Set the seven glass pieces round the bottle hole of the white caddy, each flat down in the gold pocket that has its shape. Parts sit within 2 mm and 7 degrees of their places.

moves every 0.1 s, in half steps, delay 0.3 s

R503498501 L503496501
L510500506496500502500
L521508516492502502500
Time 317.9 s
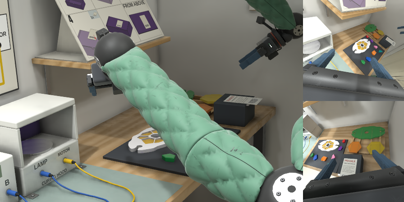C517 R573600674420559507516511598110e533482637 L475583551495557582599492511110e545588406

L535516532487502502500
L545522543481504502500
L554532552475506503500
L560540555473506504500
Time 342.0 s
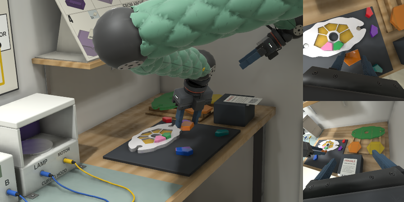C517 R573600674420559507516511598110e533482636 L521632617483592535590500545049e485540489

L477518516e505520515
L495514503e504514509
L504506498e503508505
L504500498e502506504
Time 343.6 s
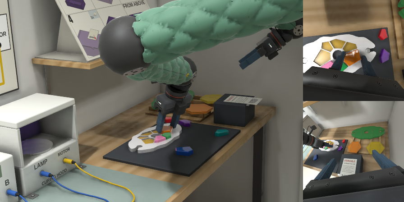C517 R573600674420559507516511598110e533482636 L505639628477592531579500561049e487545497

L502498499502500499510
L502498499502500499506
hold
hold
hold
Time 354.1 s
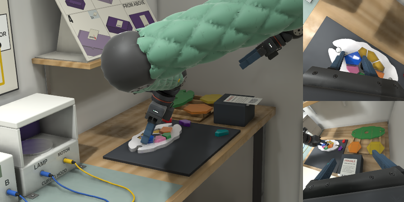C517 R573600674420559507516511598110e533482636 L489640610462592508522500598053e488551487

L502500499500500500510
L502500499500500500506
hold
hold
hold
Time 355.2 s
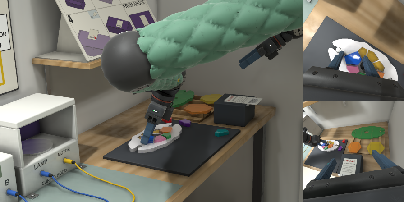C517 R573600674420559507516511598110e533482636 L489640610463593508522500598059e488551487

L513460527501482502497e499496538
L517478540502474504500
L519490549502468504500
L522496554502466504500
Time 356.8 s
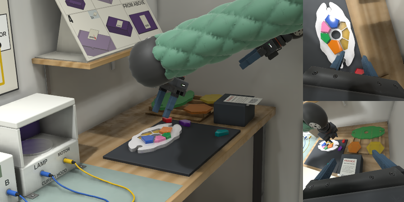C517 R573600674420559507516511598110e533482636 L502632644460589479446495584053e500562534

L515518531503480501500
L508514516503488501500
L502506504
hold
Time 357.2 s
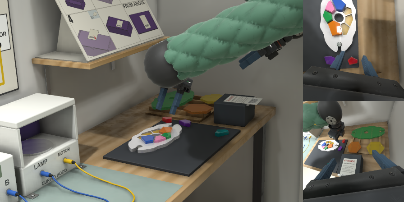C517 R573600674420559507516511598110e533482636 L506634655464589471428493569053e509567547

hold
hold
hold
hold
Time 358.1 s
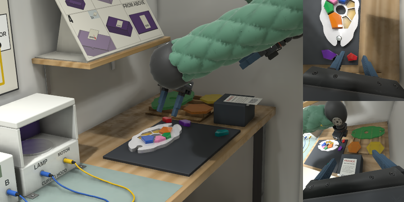C517 R573600674420559507516511598110e533482636 L507636658465589470424492565053e511568550

L503508496497500495500
L503516496495500489500
L501518497495500489500
L501514497497500493460
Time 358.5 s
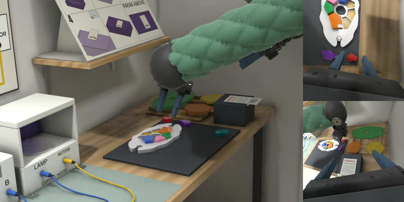C517 R573600674420559507516511598110e533482636 L507636657465589470424492565053e511568550

L501508497498500496460
L501502497500502500460
L501498497501500502465
hold
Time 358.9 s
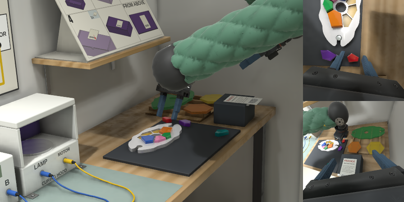C517 R573600674420559507516511598110e533482636 L507640657472590467424500565053e513570551

L501498497500500500500
hold
hold
hold
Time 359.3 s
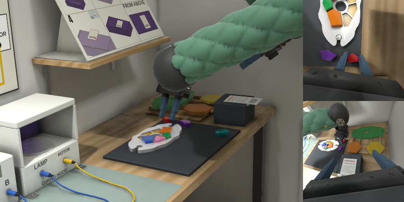C517 R573600674420559507516511598110e533482636 L507641657472590467424500565035e513570551

L501482497505500506500
L500464496508502512500
L497456490504510509500
L496460487499518503500
L490468480498526501500
L487474477498534501500
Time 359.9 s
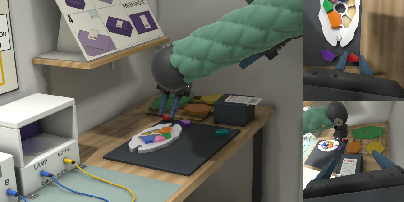C517 R573600674420559506516511598110e533482636 L506638657467589469424495565035e511569550

L488484475497538499500
L489492477497536499500
L489496477497536499500
L489496477498536501500
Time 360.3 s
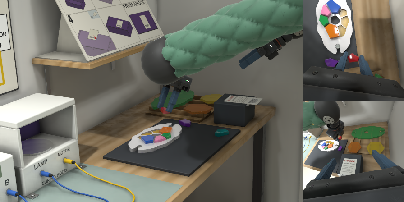C517 R573600674420559506516511598110e533482636 L505631654460589476439494579035e505563544

L487496477498536501500
L489498477500536500500
L489498477499536498500
L489496477497536499500
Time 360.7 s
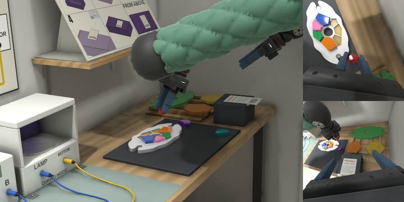C517 R573600674420559507516511598110e533482636 L502630649455588486462496593035e500559536

L488496475498536501500
L489498477500538500500e479474461
L489496477499538498500e481476460
L489494477497536499500e484482457
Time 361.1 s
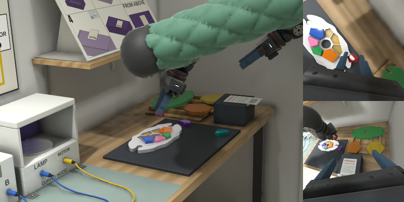C517 R573600674420559507516511598110e533482636 L499630645453588497489497599035e495554527

L490498476498536501500e486486458
L489496477500538500500e485482456
L489496477499538498500e485478456
L490498476499536498500
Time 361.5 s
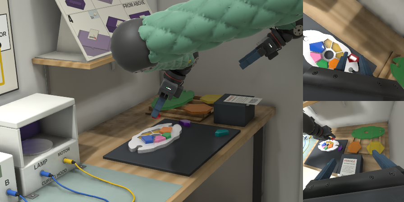C517 R573600674420559507516511598110e533482636 L496630640454588509517499599035e490549517

L490498476498536501500
L490498476498536501500
L491496478499538498500
L490496476499538498500e492478460
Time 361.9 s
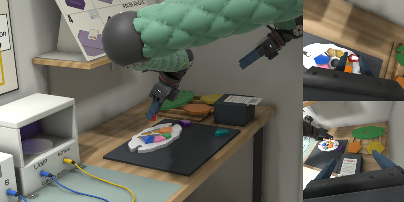C517 R573600674420559507516511598110e533482636 L494630635459589521544499590035e487544507

L490496476500536500500e492476466
L490496476500536500500e493476468
L493498477499536498500
L490496476499538498500
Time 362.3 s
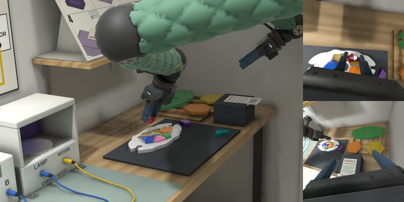C517 R573600674420559507516511598110e533482636 L492630631465589529564500577035e485539498

L493498477499538498500
L490498476499536498500e496474482
L491498478500536500500e495466485
L492502475498536501500e497474488
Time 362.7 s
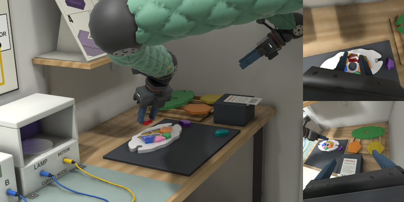C517 R573600674420559507516511598110e533482636 L489630626476589538585500553035e483533489

L494510478497532499500e498486496
L497520484499524498500e499494503
L499518494500512500500e501508506
L501514497500504500500e502514513
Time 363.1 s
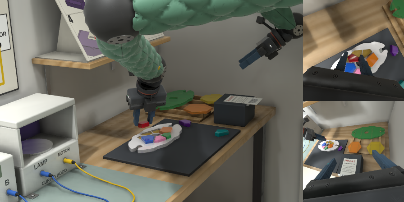C517 R573600674420559507516511598110e533482636 L487631620487590542596501529035e483526484

L504506498
L504500498
hold
hold
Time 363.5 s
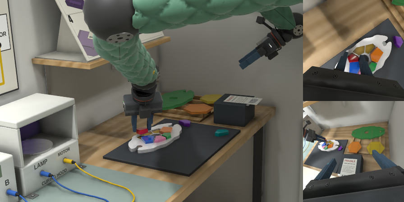C517 R573600674420559507516511598110e533482636 L486635618492590543598500517035e483526483

hold
hold
L503498501
L504498503
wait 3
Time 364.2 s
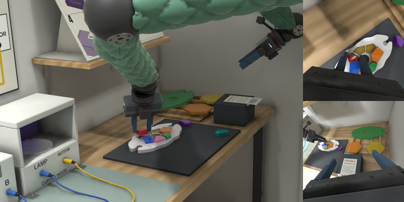C517 R573600674420559507516511598110e533482636 L486636618492590543598500518035e483526483

L504504500
L505512502
L505512502
L503508501
L502508499
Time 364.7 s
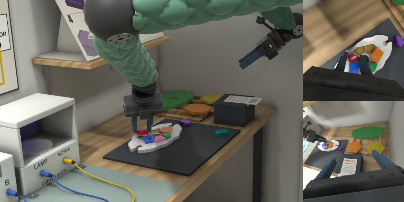C517 R573600674420559507516511598110e533482636 L486636619492590543598500518035e483527484

L502508499
hold
hold
L502498499500500500510
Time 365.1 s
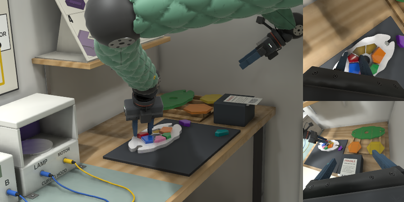C517 R573600674420559507516511598110e533482636 L487639619493590543598500518035e483529484

L504498498500500500506
hold
L503498501
hold
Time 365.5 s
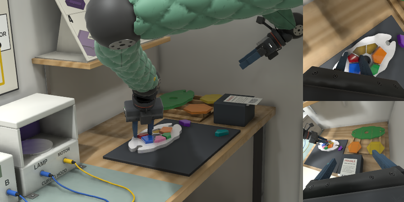C517 R573600674420559507516511598110e533482636 L487640619493590543598500518040e483529485

hold
hold
hold
L502478499
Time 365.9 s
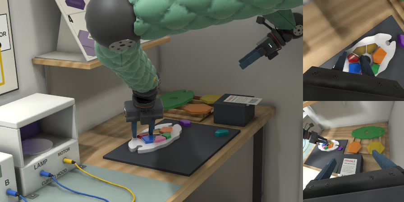C517 R573600674420559507516511598110e533482636 L487640619493590543598500518041e483529485

L506460499499500503503
L524456499498496501500e497482508
L549466501497494499507e498490510
L572478503498490501500e501510515
L588490506498488501505e502526519
